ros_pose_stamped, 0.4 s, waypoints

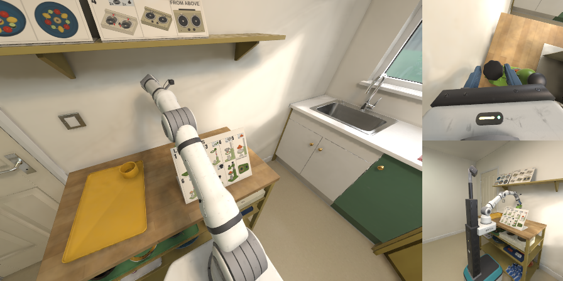R 818 -71 312, 21 -53 -82, -93 -37 0, 52. Base. Camera 2 111 726, 69 -35 -63, -46 -89 0
pose: {position: {x: 0.8176, y: -0.0708, z: 0.3123}, orientation: {x: 0.790, y: -0.535, z: 0.249, w: 0.167}}
gripper: {position: 0.0525}
base: {forward: 0.0000, left: 0.0000, turn_left: 0.000}

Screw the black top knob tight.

pose: {position: {x: 0.8155, y: -0.0716, z: 0.3145}, orientation: {x: 0.923, y: -0.238, z: 0.294, w: 0.072}}
